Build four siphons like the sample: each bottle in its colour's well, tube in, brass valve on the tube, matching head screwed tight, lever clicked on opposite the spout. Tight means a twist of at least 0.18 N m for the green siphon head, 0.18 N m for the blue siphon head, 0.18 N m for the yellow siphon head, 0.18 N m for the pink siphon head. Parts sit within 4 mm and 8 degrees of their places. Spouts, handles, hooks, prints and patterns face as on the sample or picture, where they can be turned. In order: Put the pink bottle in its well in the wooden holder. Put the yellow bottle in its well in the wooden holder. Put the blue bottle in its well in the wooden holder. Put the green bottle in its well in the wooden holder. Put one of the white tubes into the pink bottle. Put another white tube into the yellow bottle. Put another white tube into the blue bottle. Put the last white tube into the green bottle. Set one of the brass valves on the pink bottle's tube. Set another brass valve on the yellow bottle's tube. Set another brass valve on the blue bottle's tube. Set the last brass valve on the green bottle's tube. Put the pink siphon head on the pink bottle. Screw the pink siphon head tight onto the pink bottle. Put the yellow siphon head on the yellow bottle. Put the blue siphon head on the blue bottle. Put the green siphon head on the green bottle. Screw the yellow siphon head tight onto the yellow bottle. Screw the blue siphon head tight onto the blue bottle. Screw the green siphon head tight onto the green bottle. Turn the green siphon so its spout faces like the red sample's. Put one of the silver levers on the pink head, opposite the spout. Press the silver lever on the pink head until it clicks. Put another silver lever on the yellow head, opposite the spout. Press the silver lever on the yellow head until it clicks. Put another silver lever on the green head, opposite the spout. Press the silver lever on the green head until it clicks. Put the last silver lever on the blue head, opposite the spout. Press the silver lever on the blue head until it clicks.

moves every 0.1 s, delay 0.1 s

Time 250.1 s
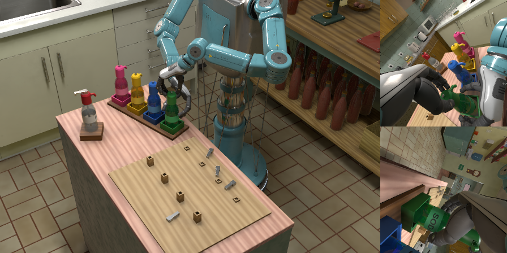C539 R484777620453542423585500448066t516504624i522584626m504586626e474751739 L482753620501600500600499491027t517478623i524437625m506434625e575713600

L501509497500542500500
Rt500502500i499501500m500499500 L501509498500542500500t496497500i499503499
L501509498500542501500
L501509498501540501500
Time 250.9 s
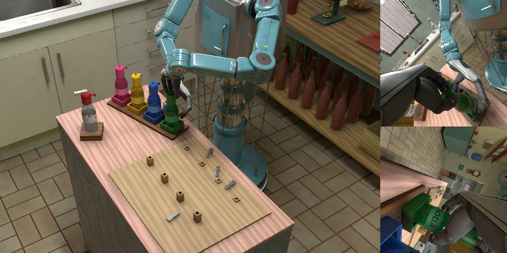C539 R484778620453542423585500448067t515506624i521588626m504588625e474751739 L483753620500600500550500413027t523477623i523435626m506435625e561715602

hold
Lt493494500i500506499m500504499
R499501498
hold
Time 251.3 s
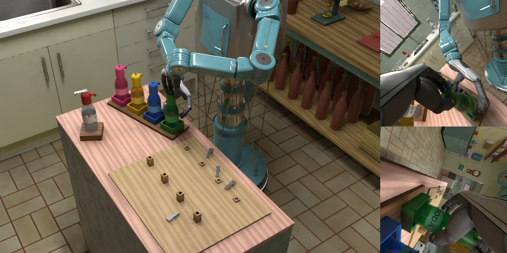C539 R484777620453542423585500448067t515506624i521588626m504588625e474751739 L483753620500600499550499413026t523476623i523435626m506435625e561715602

R499501498
hold
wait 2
Li500506498
hold
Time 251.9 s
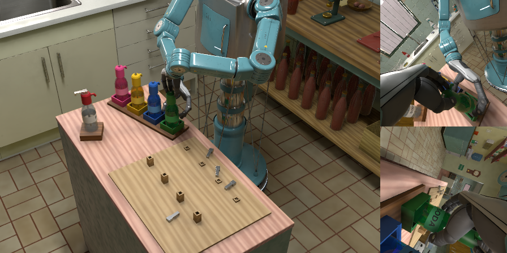C539 R484777620453542423585500448067t515506624i521588626m504588625e474751739 L483753620500600499549499413026t523476623i523435626m506435625e561715602

hold
Lt495497500i500504499m500503499
Lt498499500i500502500m500501500
L500509498500502500500t500501500i500499500m500499500
Lm500499500
L499508498501500500500t499503500i500498500m500498500
